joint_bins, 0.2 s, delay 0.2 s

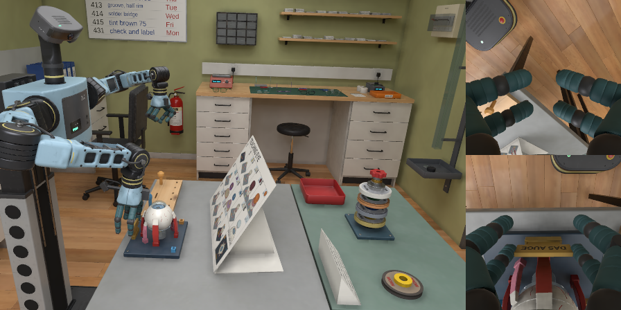R joints 103 69 -120 122 91 -77 -40, 360 -272 55, -14 0 -99, -1 100 0, 61, tips 19 -39 131, 19 39 131, -19 40 131, -19 -40 131. L joints 138 93 -123 131 -82 103 90, 335 343 202, 0 0 -100, 64 77 0, 20, tips 19 18 109, 19 -18 109, -19 -18 109, -19 18 109. Torso joints 727. Base. Camera 684 -1223 638, -1 94 -34, 100 3 3

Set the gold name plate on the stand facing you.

128 128 128 127 128 128 128 141 128 128 128 128 128 128 128 127 128 128 128 128 128 128 128 128 128 128 128 46 128 128 128 128 128 128 128 128 128 128 128 128 128 128 128 128
